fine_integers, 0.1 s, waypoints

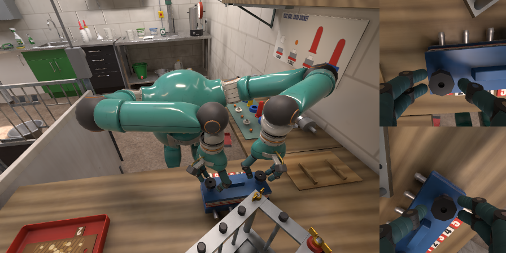R 487 39 103, -1 1 -100, -79 -61 0, 42, tips 0 -31 146, 12 29 146, -12 29 147. L 487 195 102, -1 0 -100, -14 -99 0, 42, tips 0 30 145, 12 -29 147, -12 -29 147. Base. Camera 797 -46 552, -80 8 -60, 13 99 -5
48718,3874,10315,-28065,13879,187,4219,0,-3059,14560,1151,2859,14622,-1152,2879,14664,48744,19454,10205,31316,-2206,-103,4217,0,3002,14540,1151,-2942,14678,-1152,-2909,14669,0,0,0

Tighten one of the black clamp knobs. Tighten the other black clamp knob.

48672,3996,10287,-31147,2799,131,4296,0,-3049,14553,1151,2803,14617,-1152,2891,14658,48878,19496,10279,30025,9286,-190,4188,0,2928,14532,1151,-2975,14671,-1152,-3002,14664,-92,17,5
